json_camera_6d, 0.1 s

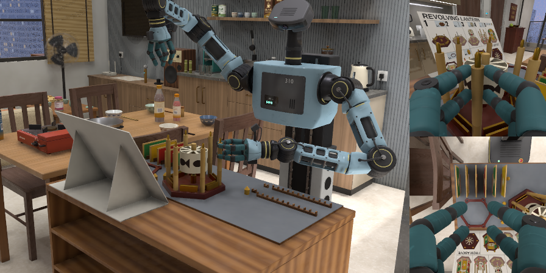R -160 -285 1744, 10 92 37, 73 19 -66, 24, tips 19 -20 131, 19 20 131, -19 20 131, -19 -20 131. L 56 45 1548, -100 0 -2, -2 -26 97, 12, tips 19 14 131, 19 -14 131, -19 -14 131, -19 13 131. Base. Camera 590, 2 -97 -25
{"right": {"position": [-0.160, -0.285, 1.744], "rotation": [0.679, -0.341, 0.650, 0.727, 0.187, -0.661], "gripper": 0.024, "thumb": [0.019, -0.020, 0.131], "index": [0.019, 0.020, 0.131], "middle": [-0.019, 0.020, 0.131], "ring": [-0.019, -0.020, 0.131]}, "left": {"position": [0.056, 0.045, 1.548], "rotation": [0.008, -0.965, -0.261, -0.022, -0.261, 0.965], "gripper": 0.012, "thumb": [0.019, 0.014, 0.131], "index": [0.019, -0.014, 0.131], "middle": [-0.019, -0.014, 0.131], "ring": [-0.019, 0.013, 0.131]}, "base": [0.000, 0.000, 0.000]}

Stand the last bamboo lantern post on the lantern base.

{"right": {"position": [-0.160, -0.285, 1.744], "rotation": [0.679, -0.341, 0.650, 0.727, 0.188, -0.661], "gripper": 0.024, "thumb": [0.019, -0.020, 0.131], "index": [0.019, 0.020, 0.131], "middle": [-0.019, 0.020, 0.131], "ring": [-0.019, -0.019, 0.131]}, "left": {"position": [0.056, 0.046, 1.548], "rotation": [0.007, -0.965, -0.261, -0.022, -0.261, 0.965], "gripper": 0.018, "thumb": [0.019, 0.018, 0.131], "index": [0.019, -0.018, 0.131], "middle": [-0.019, -0.018, 0.131], "ring": [-0.019, 0.018, 0.131]}, "base": [0.000, 0.000, 0.000]}
